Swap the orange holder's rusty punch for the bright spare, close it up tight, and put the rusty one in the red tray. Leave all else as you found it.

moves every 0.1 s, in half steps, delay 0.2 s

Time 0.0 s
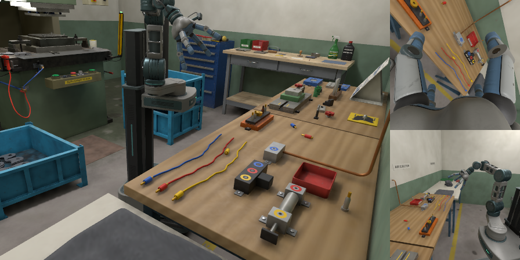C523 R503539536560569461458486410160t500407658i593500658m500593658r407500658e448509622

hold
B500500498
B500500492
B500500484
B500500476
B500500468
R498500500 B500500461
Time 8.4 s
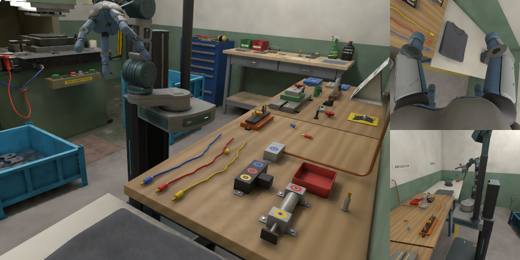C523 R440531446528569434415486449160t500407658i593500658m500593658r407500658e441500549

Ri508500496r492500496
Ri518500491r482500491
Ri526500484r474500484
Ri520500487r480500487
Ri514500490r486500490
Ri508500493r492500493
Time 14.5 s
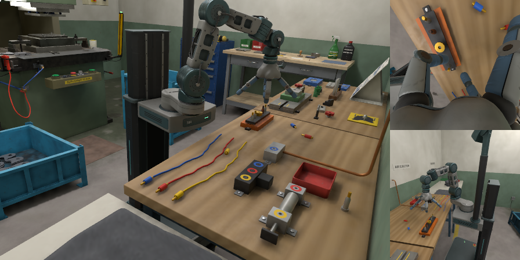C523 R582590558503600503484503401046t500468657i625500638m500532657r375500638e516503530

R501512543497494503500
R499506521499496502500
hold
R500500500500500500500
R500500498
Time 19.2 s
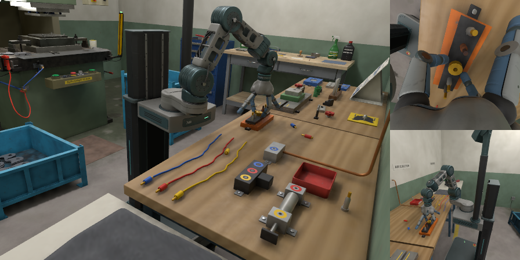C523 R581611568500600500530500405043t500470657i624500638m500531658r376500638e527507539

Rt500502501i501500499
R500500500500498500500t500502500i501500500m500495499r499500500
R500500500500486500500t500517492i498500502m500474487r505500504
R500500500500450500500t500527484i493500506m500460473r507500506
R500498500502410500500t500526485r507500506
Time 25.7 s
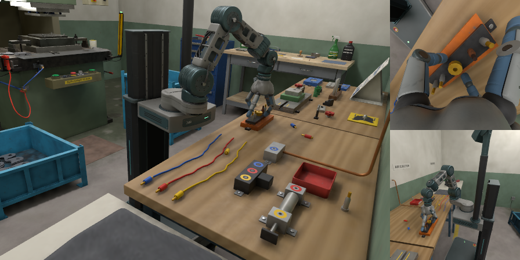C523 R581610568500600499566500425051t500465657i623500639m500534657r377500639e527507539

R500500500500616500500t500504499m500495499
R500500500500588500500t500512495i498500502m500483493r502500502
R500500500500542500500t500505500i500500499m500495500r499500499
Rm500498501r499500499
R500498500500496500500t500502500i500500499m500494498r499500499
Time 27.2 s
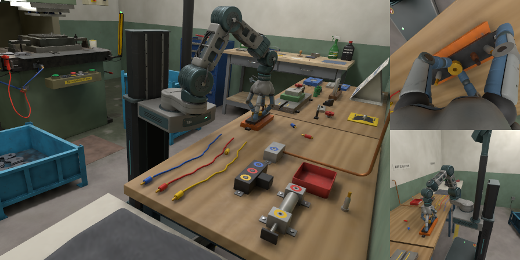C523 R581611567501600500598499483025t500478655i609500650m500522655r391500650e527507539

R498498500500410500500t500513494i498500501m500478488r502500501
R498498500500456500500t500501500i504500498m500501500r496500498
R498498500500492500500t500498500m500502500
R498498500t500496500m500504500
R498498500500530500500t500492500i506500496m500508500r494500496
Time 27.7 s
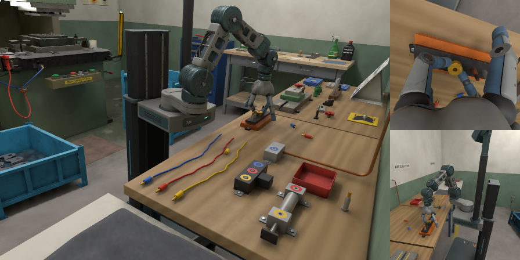C523 R581610568500600500591500542030t500476655i607500651m500525656r393500651e527507539

R500500500498574500500t500490502i510500493m500510501r490500493
R500500498500604500500i511500492m500508501r490500492
R500500500500614500500i509500492m500504501r491500493
R500500500500616500500i507500494r493500494e500508498
R500500500500616500500m500501501r495500495
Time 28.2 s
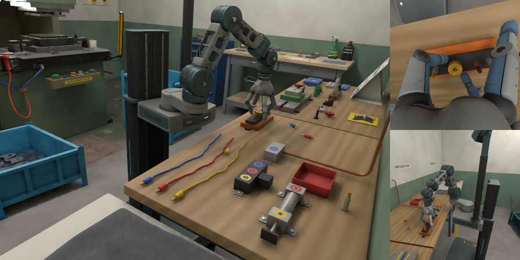C523 R581610568500600500598500478050t500465657i619500643m500534657r382500643e527507539

R500500498502616500500t500504501i503500497m500496501
R500500500502614500500i502500498r498500498
R500500500500614500500t500505500m500495500
R500500500500616500500t500504498m500494498
R500500500500590500500t500508497i496500504m500487496r503500503
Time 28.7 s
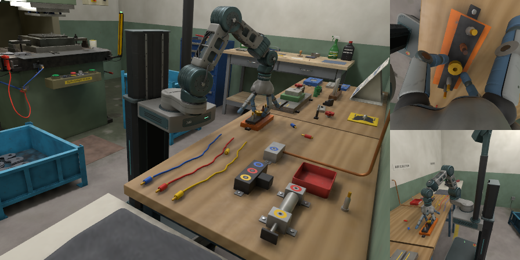C523 R581610568500600500530500405043t500469658i624500638m500531658r376500638e527507539

R500500500500546500500t500500501i501500500m500499500r500500499
Rt500498501m500503501
Ri502500498m500506502
Rm500503501
Rt500504500m500496500
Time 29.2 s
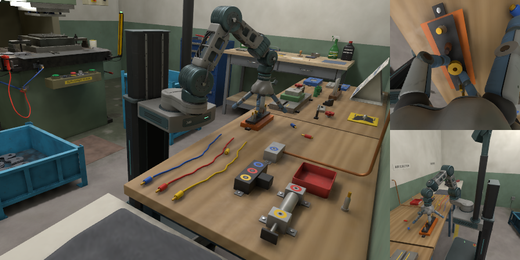C523 R581610568500600500489500401039t500471657i624500638m500528657r376500638e527507539

R500498500500498500500
R500498500500496500500t500504500m500495500
R500500500500496500500t500502499m500496499
R500500500500488500500t500510496i496500504m500484493r502500502
R500500500500450500500t500503499i499500501m500495498r501500500
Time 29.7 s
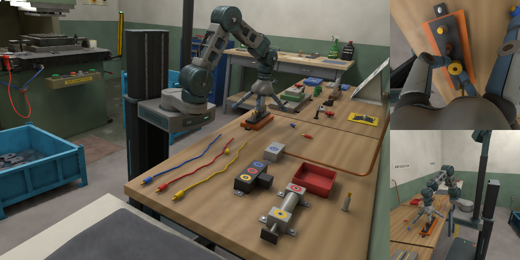C523 R581610568500600500491500400030t500475657i624500638m500524657r376500638e527507539

R500500500500410500500t500509496i495500504m500485493r503500502
R500500500500388500500t500515493i495500504m500476487r505500505
R500500500500384500500t500517492i493500506m500474486r507500506
R500498500500384500500t500516492i493500505r507500505
R500498500500384500500t500515493i493500505m500476487r507500505
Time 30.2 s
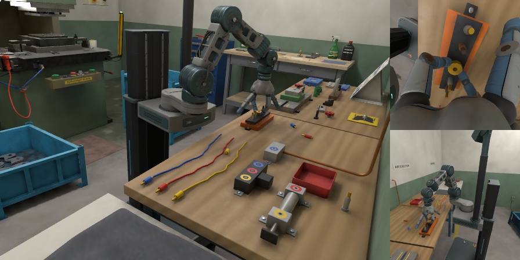C523 R581610567500600500562500421026t500477656i618500643m500522656r381500643e527507539

R498498500500384502500i493500505r507500505
R498498500500386502500t500514493i493500505m500477487r507500505
R498498500500386500500i493500505m500477488r507500505
R498498500500392500500t500510495i495500503m500483491r504500503
R498498500500432500500t500503499i501500499m500494498r499500499
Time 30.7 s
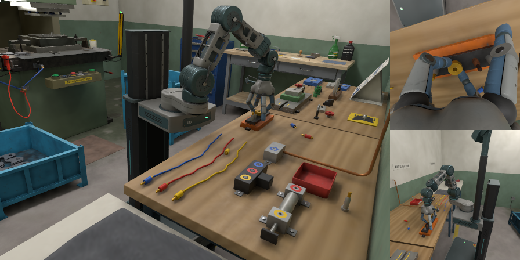C523 R581610567500600500599500513026t500478656i607500651m500522656r391500650e527507539

Rt500499500i505500497m500501500r496500497
R498500500498500500500t500497500m500503500
R498500500498512500500t500495500i503500498m500505500r497500498
R500500500500550500500t500489501i506500495m500511500r493500495e497508497
R500500498500592500500t500491501i510500492r490500493
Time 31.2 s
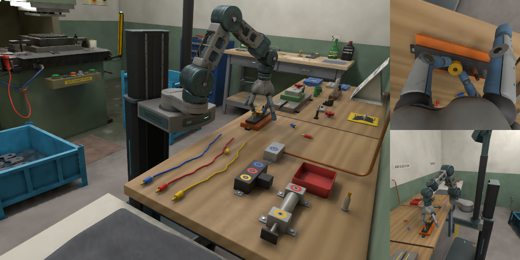C523 R581610568500600500592500539033t500474656i611500649m500526657r389500649e527507539

R500500498500612500500t500494501i510500492r490500492
R500500502500614500500i508500493r493500494
R500500502500616500500t500499500i505500495m500501500r495500496
R498500499500616500500t500505500i504500497m500496500r497500497
R500500498500616500500t500505500
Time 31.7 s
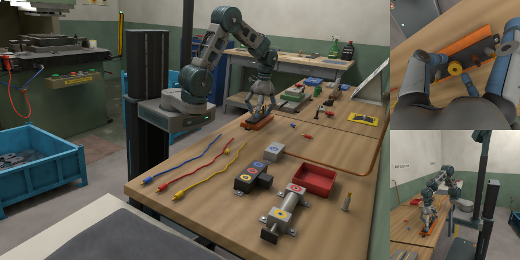C523 R581610568500600500586500449051t500465657i622500640m500536657r378500640e527507539

R502500500500616500500m500496500
R500498500500614500500t500501500m500499500
R500498500500606500500t500506498i498500501m500491497r501500501
R500500500500566498500t500504500i499500500m500496500r500500499
Rt500504501i500500499m500497501
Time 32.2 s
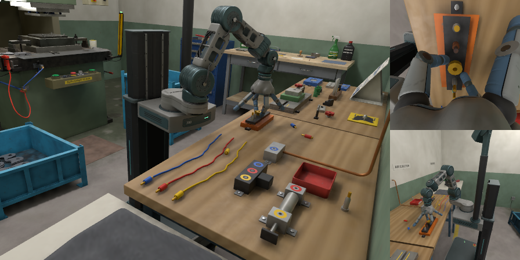C523 R581610568500600500501500400040t500471657i624500638m500530657r376500638e527507539

R498500500500500500500t500502501i501500499m500499502r499500499
R498500500500488500500t500503500m500497501
R500500500500450500500t500504498m500495498
R500500498500410500500t500514493i498500502m500481490r504500504
R500500498500388500500t500515493i495500504m500478489r507500506
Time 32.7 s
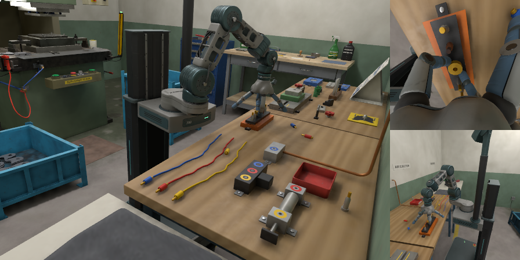C523 R581610568500600500505500400031t500475657i624500638m500526658r376500638e527507539

R500498500500384500500t500515493i493500506m500478488
R500498500500384500500t500518491i493500505m500473485r507500505e497506497
R500498500500384500500t500518490i493500505m500472484r507500505
R500498500500384500500i493500505r507500505
R500498500500384500500i494500504r507500505
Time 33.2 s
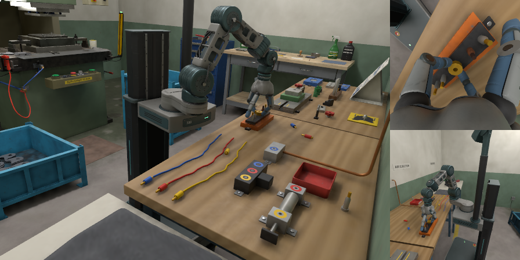C523 R581610567500600500588500453026t500478656i616500644m500523656r385500645e526507539

R500498500500384500500t500518491i494500504r507500505
R500498502500392500500t500514493m500478488r505500503
R500498502500434500500t500505498i501500500m500492497r499500499
Rt500499500i504500498m500501500r495500497
R498498500500500500500t500497500m500503500r495500497
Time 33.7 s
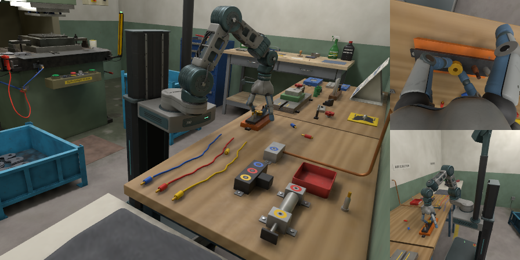C523 R581610567500600500591500541026t500478656i609500649m500523656r393500651e526507539

R498498500498512500500t500495500m500505500
R500500500500550500500t500489500i506500496m500510500r494500495
R500500500500592500500t500490501i508500494m500510501r491500493
R500500500500612502500i508500493m500506501r491500492
R500500500500616500500i506500495r493500494
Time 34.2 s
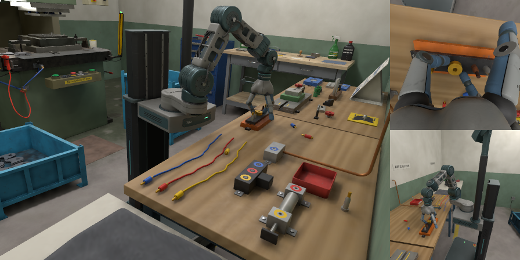C523 R581610568500600500600500509046t500467656i617500644m500533657r384500645e526507539

R500500500500616500500t500499501r495500496
R500500498500616500500t500503500i503500498m500496500e497504497
R500500498500614500500t500504500
R498500499500614500500t500505500m500495500
R500500502500614500500t500503499m500495498
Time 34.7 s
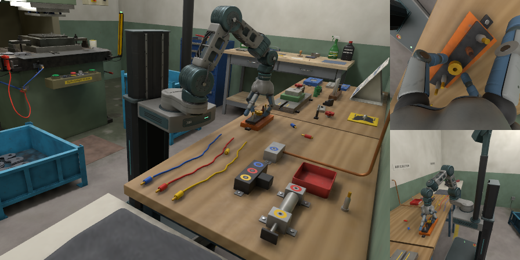C523 R581610567500600500558500418046t500467657i624500638m500532657r376500638e527507539

R500500502500608500500t500511496i497500503m500483493r503500503
R500500500500570500500t500504499i499500500m500494498r501500500
Rt500508497i497500503m500488495r503500503
Rt500495503i502500498m500507504r498500498
Rt500494503i502500498m500508504r498500498
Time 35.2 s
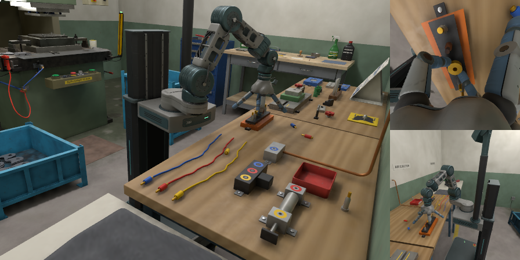C523 R581610568500600500489500401029t500475655i622500640m500523654r378500640e527507539

Rt500493503i502500498m500509504r498500498
Rt500492500m500510501
Rm500506500
Rt500502499m500499499
Rt500504500
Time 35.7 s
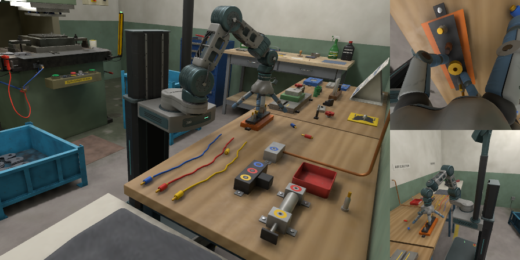C523 R581610568500600500490500401050t500465657i624500638m500535658r376500638e527507539

hold
Rm500498500
Rt500505500m500495500
R500498500500498500500
R500498500500496500500t500505500m500495500
R500500500500496500500t500504500m500495500
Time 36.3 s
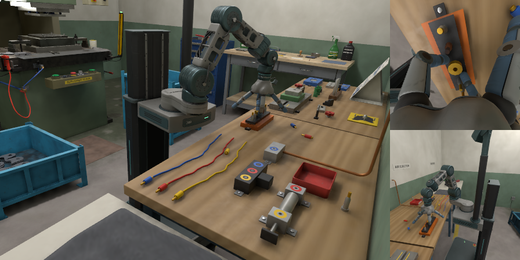C523 R581610568500600500490500401039t500472657i624500638m500529657r376500638e527507539

R500500500500472500500t500503499m500495498
R500500498500428500500t500511495i495500504m500483492r505500504
R500500498502396500500t500514494i493500506m500480490r507500506
R500500500502386500500t500515493m500478489
R500498500500384500500t500516492i493500505m500476487r507500505
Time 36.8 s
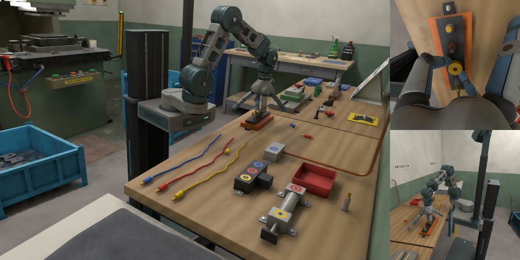C523 R581610568500600500525500403028t500477657i622500640m500523656r378500640e527507539

R500498500500384500500i493500505r507500505
R500498500500384500500i493500505r507500505
R500498500500384500500i493500505r507500505
R500498500500384500500i493500505r507500505
R500498500500386500500t500516492i493500504m500475487r507500504
